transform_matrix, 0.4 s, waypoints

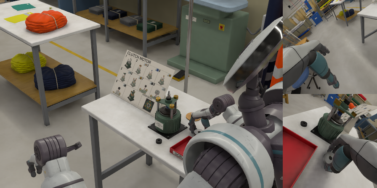R 621 -455 785, -1 0 -100, 100 0 -1, 49, tips 22 22 153, 34 91 155, 9 92 155. L 635 436 1001, 0 0 -100, -100 0 0, 119, tips 21 13 152, 30 -130 154, 6 -130 154. Base. Camera -319 856 1924, 63 -60 -49, -69 -73 0
right matrix: 0.003 1.000 -0.010 0.621 1.000 -0.003 0.000 -0.455 0.000 -0.010 -1.000 0.785; gripper: 0.049; thumb: 0.022 0.022 0.153; index: 0.034 0.091 0.155; middle: 0.009 0.092 0.155
left matrix: 0.000 -1.000 0.000 0.635 -1.000 0.000 -0.001 0.436 0.001 0.000 -1.000 1.001; gripper: 0.119; thumb: 0.021 0.013 0.152; index: 0.030 -0.130 0.154; middle: 0.006 -0.130 0.154
base: 0.000 0.000 0.000

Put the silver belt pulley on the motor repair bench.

right matrix: 0.003 1.000 -0.008 0.621 1.000 -0.003 -0.001 -0.455 -0.001 -0.008 -1.000 0.780; gripper: 0.035; thumb: 0.024 0.036 0.151; index: 0.033 0.084 0.154; middle: 0.008 0.085 0.153
left matrix: 0.000 -1.000 -0.001 0.635 -1.000 0.000 -0.001 0.436 0.001 0.001 -1.000 1.001
